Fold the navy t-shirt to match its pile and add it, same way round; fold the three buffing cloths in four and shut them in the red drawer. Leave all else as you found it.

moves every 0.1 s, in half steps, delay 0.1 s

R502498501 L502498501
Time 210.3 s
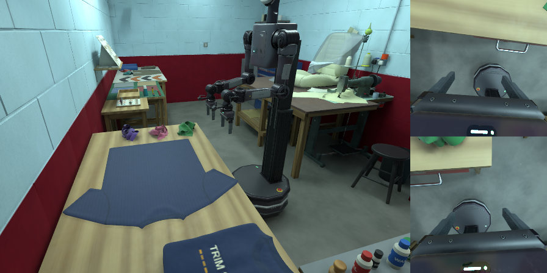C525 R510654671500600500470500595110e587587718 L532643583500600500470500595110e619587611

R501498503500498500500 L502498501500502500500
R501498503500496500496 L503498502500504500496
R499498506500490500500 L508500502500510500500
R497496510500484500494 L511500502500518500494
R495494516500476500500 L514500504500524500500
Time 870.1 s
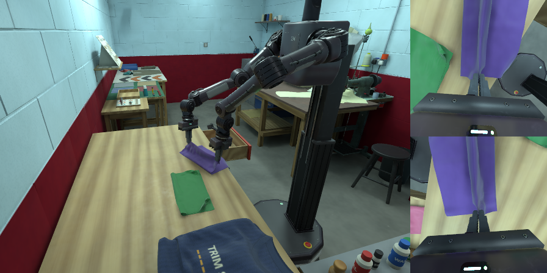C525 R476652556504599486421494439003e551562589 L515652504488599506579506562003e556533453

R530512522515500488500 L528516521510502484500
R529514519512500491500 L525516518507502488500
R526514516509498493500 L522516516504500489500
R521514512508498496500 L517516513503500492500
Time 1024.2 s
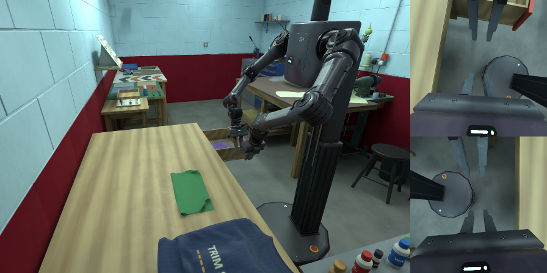C525 R549658540512594468406500465022e572564626 L557658518486593534594501535022e589559432

B503531494
B503524496
B502516497
B501509498
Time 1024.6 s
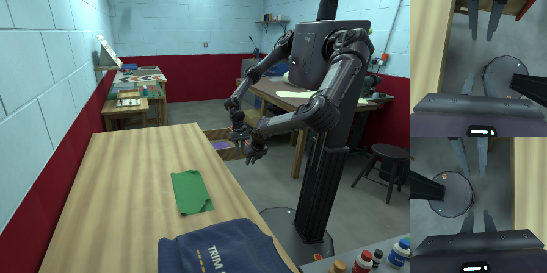C525 R549658528511594468406500467022e574564613 L557658506487593535594501534022e587559419

hold
hold
hold
hold
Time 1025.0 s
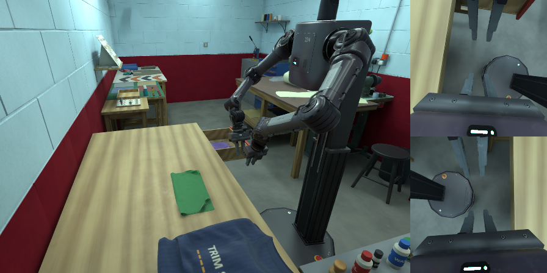C525 R549658528511594468406500467022e574564611 L557658506487593534594501534022e587559417

hold
hold
hold
hold
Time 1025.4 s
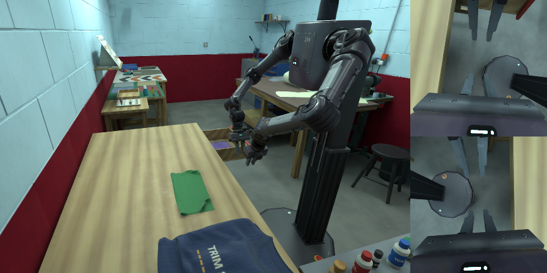C525 R549658528511594468406500467022e574564611 L557658506487593534594501534022e587559417

hold
R495496496 L496496494
R485494488499500502497 L487494483499500502497
R468490476500502506500 L471490468496500505500
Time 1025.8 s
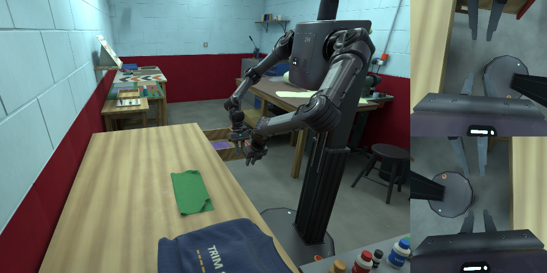C525 R548658527511594468406500467022e574564611 L556658505486593534594501534022e587559417

R455486467499504508500 L457486455494500506500
R439482457500504511500 L444484442493500508500
R428482451499504515495 L436484430492500510500
R425484448499504515500 L432484429492500512495
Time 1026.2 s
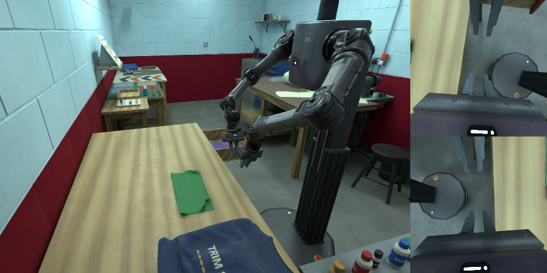C525 R536655519504594467405493469014e569565605 L545655494481594530594508533019e587555413

R425486450499504515497 L431484431492498512492e493472485
R426486450499504515500 L433486433492498512500
R430488454499504515500 L432490435492500512500
R433490455498506516500 L434492440492500512500
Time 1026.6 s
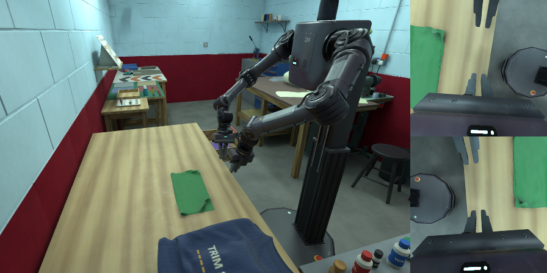C525 R519652508493594467405483472011e563564594 L529652479473593524593518533011e586549409

R435492457498506516496 L438492442489500513496
R436494458499504515500 L439494444489500513500
R438494459499504515495 L440496449492498512495
R441496462498506516500 L440496453492498512500e481492510
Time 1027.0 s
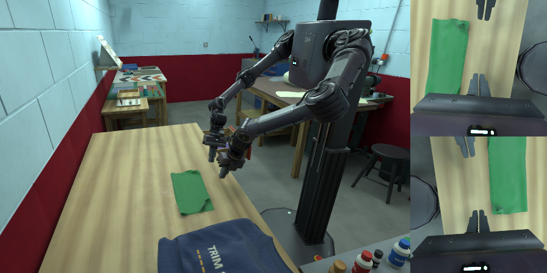C525 R504651498482592466407473475000e559563583 L515651465465592517590529532000e586546408

R444496465499506515500 L445496457490500511500
R469498480499502508500e503504463 L466496475
R491496495499500504500e519522483 L494498494
Re529532491
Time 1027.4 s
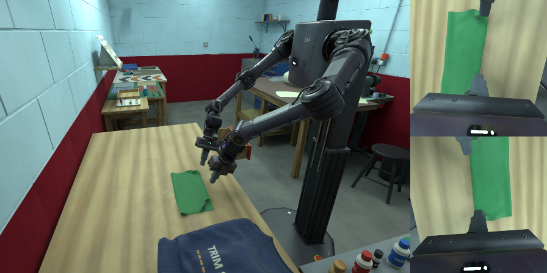C525 R495651492474590467409465478000e557563573 L505651458459591513588535530000e583545409

Re530530487
Re531528484
Re532526482
Re531524479
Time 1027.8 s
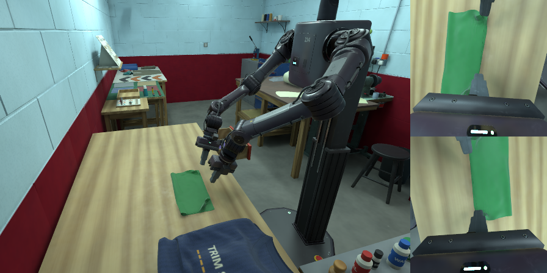C525 R495651492473590466409465478000e564570572 L506651458459590512588536530000e583545409

Re531522479
Re532520477
Re530520475
Re531516473
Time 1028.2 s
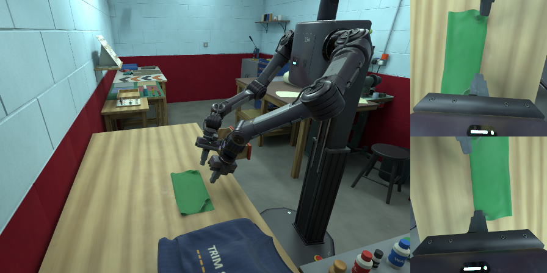C525 R495651492473590466409465478000e572576568 L506651458459590513588536530000e583545409

Re530514470
Re528510470
R499500502e522506468 L498500499
R483508489501500503500e492488463 L481508487499500502500
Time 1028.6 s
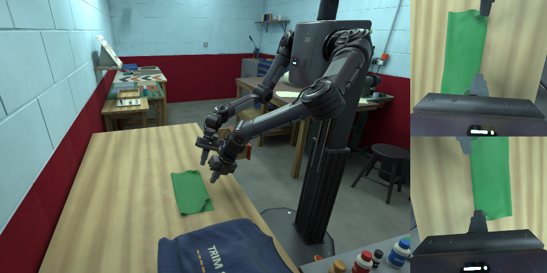C525 R495651492473590466409465478000e580579562 L506651458459590513588536530000e583545409

R464522476501502504500 L463518474499500504500
R460532475 L458532470497500503500
R469540480 L465540479
R481530489 L481534489
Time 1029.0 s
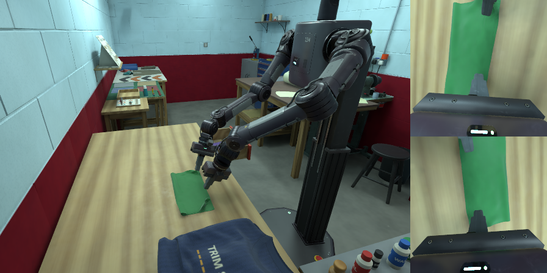C525 R488657487472590467409464479000e574574554 L498657452458590511588537530000e580547413

R493516495 L491518495
L499506497
R508496503
R506496506
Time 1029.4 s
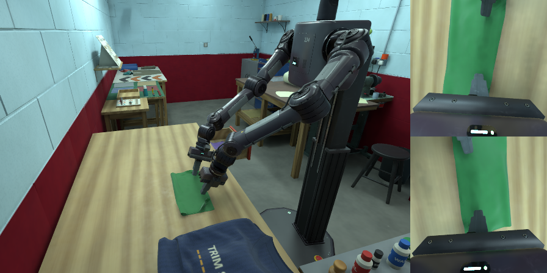C525 R485661485472590466409463479000e566565547 L495661451458590511588538530000e579550417

hold
hold
hold
hold
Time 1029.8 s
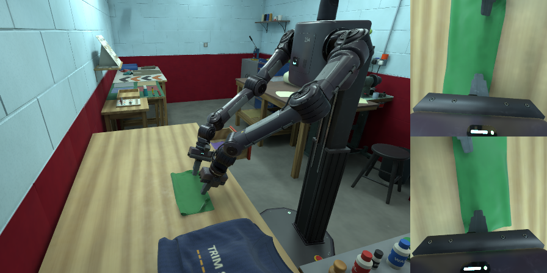C525 R485661485472590467409463479000e566565546 L495661451458590511588538530000e579550418

R507498505 L504500501
R508502507 L504506501
L503508503
L501508503
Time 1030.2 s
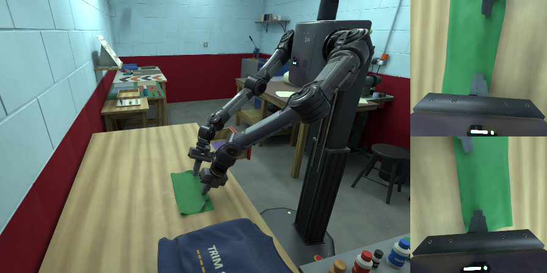C525 R485662485472590467409464479000e565564546 L496662451458590511588538530000e579551418

R505494504
hold
hold
hold
hold
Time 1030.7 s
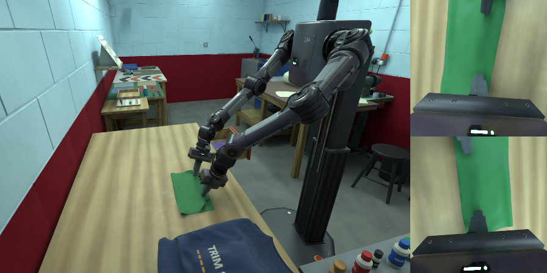C525 R485662485472590467409463479000e565564546 L495663451458590511588538530000e578552419

L501498503
L501500503
L503502503
L504502501
hold
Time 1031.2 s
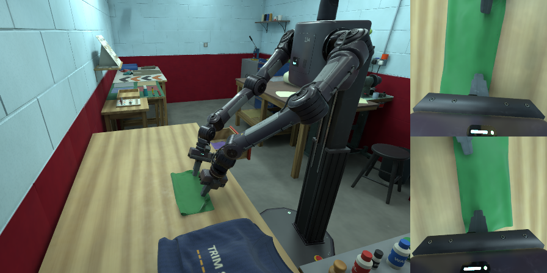C525 R485662485472590467409463479000e565564546 L495664451458590511588538530000e578552419

hold
L504498501500498500500
hold
hold
hold
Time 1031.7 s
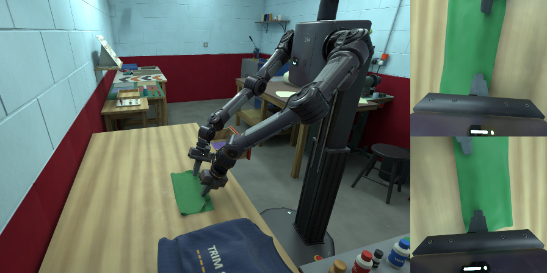C525 R485662485472590467409463479000e565564546 L496664451457590511587538531000e578552419

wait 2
Re496500501
Re504516508
R505494504500498500500e510532512 Le496506499
Re512540515 Le496510494
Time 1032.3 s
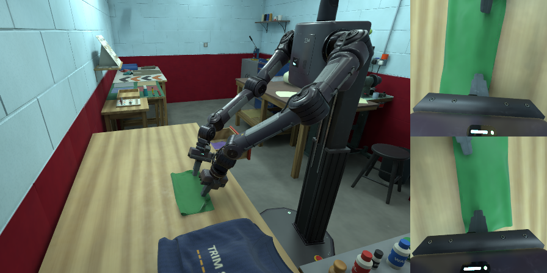C525 R485662485472590467409463479000e566566547 L496664451457590511587538531000e579552419

Re512542515 L501496503e499514491
Re510544514 Le500516489
R505496504e509544512 Le500518487
Re509546510 Le500520487
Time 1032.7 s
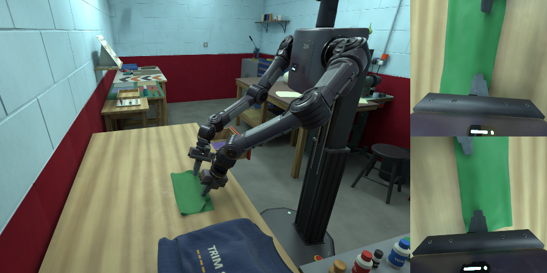C525 R486662485472590466409464478000e570577551 L496664451457590511587538531000e579555415

Re506546508 Le500520487
Re504546506 Le501522485
Re503544503 Le502522488
Re501542503 Le502522488
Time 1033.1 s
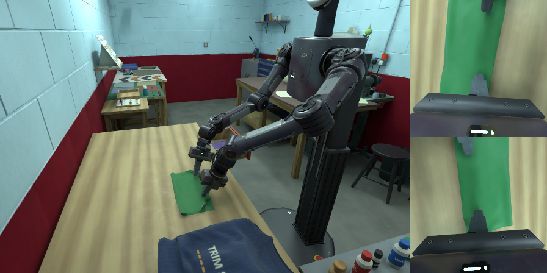C525 R486662486472590466409463478000e573588554 L496663451457590511587538531000e580559411

Re500540500 Le501522490
R501498503e501540498 Le501522490
Re499538497 L501498503e501524492
Re497534497 L502500501e500522494
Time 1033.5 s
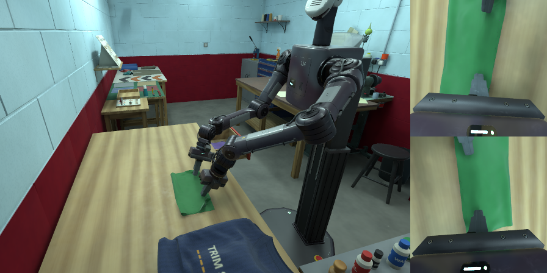C525 R486662486472590466409463478000e574599555 L496663451457590511587538530000e581563408

Re497526497 Le499518496
Re497520497 Le499514497
R502500501
Re495508496 Le497510501
